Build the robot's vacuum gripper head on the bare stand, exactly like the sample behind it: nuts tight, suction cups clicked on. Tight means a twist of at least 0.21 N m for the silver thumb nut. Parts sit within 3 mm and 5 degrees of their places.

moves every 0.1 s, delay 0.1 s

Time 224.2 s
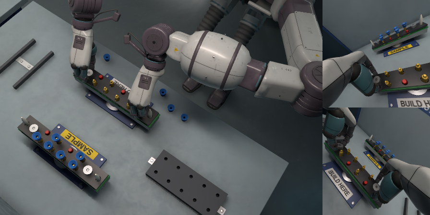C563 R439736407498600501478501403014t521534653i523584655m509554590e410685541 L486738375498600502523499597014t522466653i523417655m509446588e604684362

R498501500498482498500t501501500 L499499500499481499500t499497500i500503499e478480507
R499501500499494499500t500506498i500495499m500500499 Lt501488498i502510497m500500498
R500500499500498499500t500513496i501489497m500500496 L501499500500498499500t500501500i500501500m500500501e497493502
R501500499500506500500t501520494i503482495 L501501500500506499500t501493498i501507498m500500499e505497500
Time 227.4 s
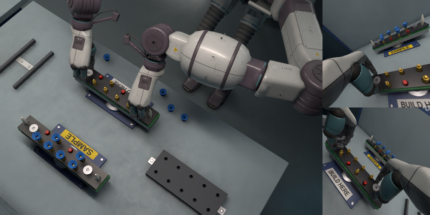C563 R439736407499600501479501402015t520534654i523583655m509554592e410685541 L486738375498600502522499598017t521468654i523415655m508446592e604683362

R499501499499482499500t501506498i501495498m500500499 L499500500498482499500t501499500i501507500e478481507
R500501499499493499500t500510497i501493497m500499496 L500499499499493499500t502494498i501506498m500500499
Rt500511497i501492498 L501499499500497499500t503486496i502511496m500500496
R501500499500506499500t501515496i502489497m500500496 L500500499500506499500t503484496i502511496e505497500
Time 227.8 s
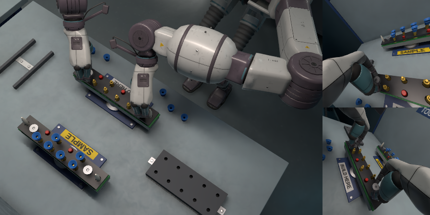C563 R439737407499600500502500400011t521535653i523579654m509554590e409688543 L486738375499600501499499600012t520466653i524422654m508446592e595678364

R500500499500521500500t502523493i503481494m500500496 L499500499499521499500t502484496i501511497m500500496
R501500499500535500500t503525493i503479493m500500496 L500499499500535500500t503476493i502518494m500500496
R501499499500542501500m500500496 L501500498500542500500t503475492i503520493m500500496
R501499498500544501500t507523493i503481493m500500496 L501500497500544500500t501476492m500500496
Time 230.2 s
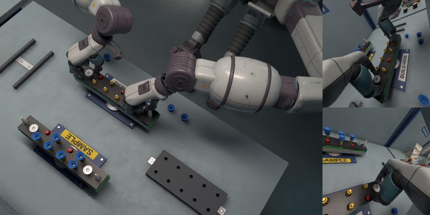C563 R439736407500600501401500485021t516529652i523586654m509555583e416678514 L486738375499600501599501515024t520473653i523412654m509446593e626691362

R500495500t503501501m500500507 L500495500t502490499i501507499m500501496
R500487500m500498505 L500488500t502490498i501509498
R500473501500499500500m500499504e502486505 L501476500t500503500i499499500m500500501e500488502
R499464503500496500500t501500500e503481509 L503468501t500507501i499495501e501485501
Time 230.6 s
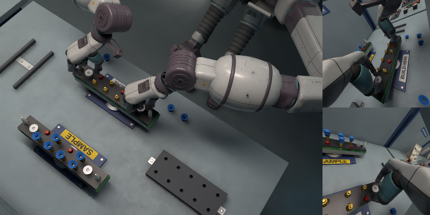C563 R439733407500600501401500485022t521529653i522587654m509555591e416677514 L486735375499600501599501514010t522463652i524419653m509447589e625691362

R496468507500491500500 L511472506e509488503
R494482511500486500500 L521485510e518494504
R492493512500483500500e492504532 L530502512t500501500i500499500
R492498513500481500500 L536517514
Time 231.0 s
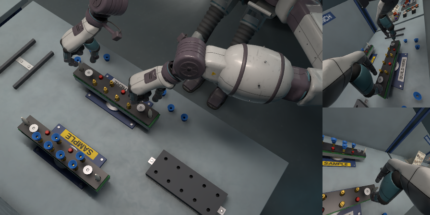C563 R437722410500600501404500470021t521529653i522587654m509554592e415673521 L492726378499600500599501514021t521471653i522413655m509446592e629686363

R492497512499481500500 L540523516
R493501514500482499500 L541527517
R492501513500482499500 L531528513
R492502513500481499500e495511534 L519531508500500499500
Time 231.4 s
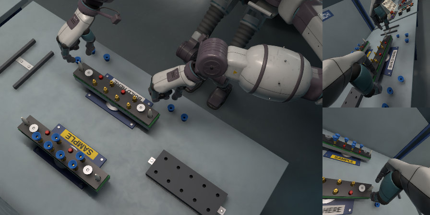C563 R434721415499600501416500446021t521529653i522587654m509554592e412676534 L508735384499600500599501515021t521471653i523413655m509446592e645691366

R491505513500481499500e496511534 L508528503
R491507514499482499500e497513534 L502520501
R491511514499482499500e498515532 L500511500
R492514513500481500500
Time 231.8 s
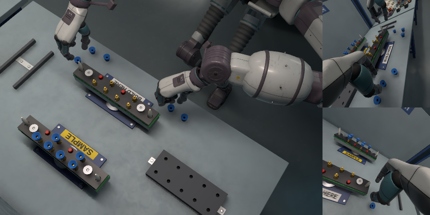C563 R431724421499600500434500425021t521529653i522587654m509554592e410681548 L512745386499600500599501515021t521471653i523413655m509446592e651695367

R492518513500481499500
R492520513500482499500
R491520513499482499500
R492519513499481499500
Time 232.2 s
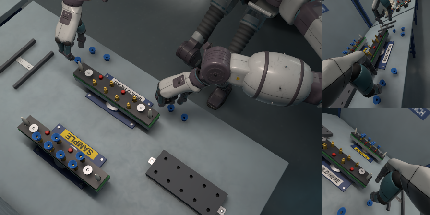C563 R427731426499600501456500410021t521529653i522587654m509554592e410688560 L512746385499600500599501515021t521471653i523413655m509446592e651696367

R492519514500481499500
R492519513500482499500e502511521
R492519512500483499500e502508518
R493516511500484500500
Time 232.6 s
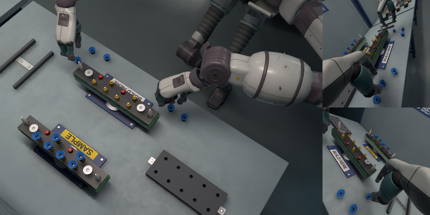C563 R424739432499600500482500402021t521529653i522587654m509554592e411694569 L512746385499600500599501515021t521471653i523413655m509446592e651695367

R495513509500488500500
R496507505500493499500
R498504502500497499500
hold
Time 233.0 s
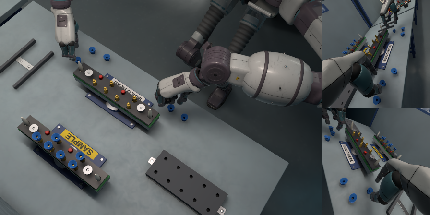C563 R422743435500600500497500400021t521529653i522587654m509554592e411697574 L512746386499600500599501515021t521471653i523413655m509446592e651696367

hold
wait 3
L500505501
L500512501500501500500
L499521500
